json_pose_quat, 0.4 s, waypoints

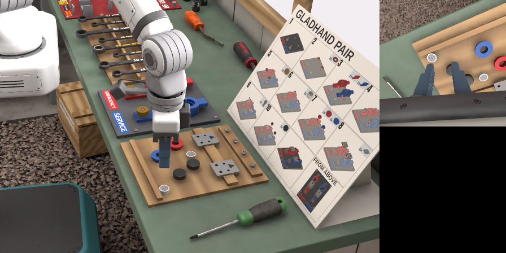R 364 -566 80, 1 0 -100, 15 99 0, 27. Base. Camera 193 -1447 775, 20 80 -57, 98 -20 5
{"arm": {"position": [0.364, -0.566, 0.080], "rotation": [0.004, 0.075, 0.997, -0.001], "gripper": 0.027}, "base": [0.000, 0.000, 0.000]}

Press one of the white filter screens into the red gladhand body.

{"arm": {"position": [0.366, -0.587, 0.052], "rotation": [0.003, -0.073, 0.997, -0.003]}}
